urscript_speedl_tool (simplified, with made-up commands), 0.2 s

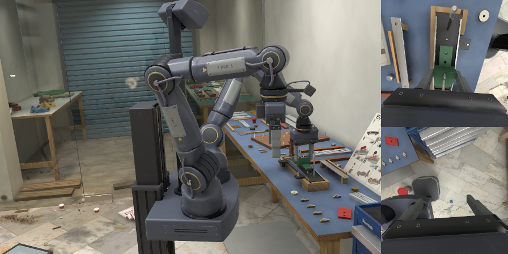R 202 286 906, 0 100 0, -15 0 -99, 110. L 469 544 1525, -1 100 0, -99 -1 -11, 55. Base. Camera 1499, -1 24 97, 100 6 0

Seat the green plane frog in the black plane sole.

right: speedl(in_tool([0.000, 0.000, 0.000, 0.00, 0.00, 0.00]), a=5)
right: rq_move(0)
left: speedl(in_tool([0.002, -0.002, 0.023, 0.00, 0.00, 0.00]), a=5)
left: rq_move(151)
set_base([0.000, 0.000, 0.00])
